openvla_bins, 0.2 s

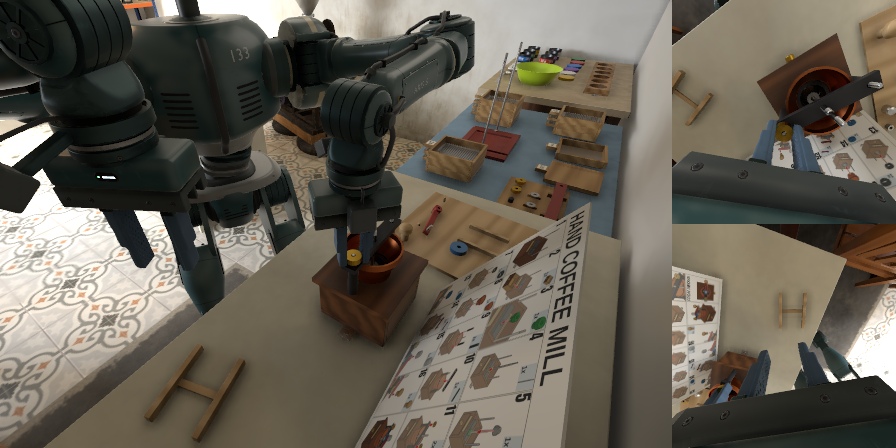R -177 32 350, 1 79 62, -100 -5 8, 40. L 25 44 489, 2 78 63, 98 -15 16, 22. Base. Camera 512, -2 -79 -62

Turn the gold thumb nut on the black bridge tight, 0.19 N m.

128 128 128 128 128 128 92 128 128 128 129 191 178 0 128 128 128
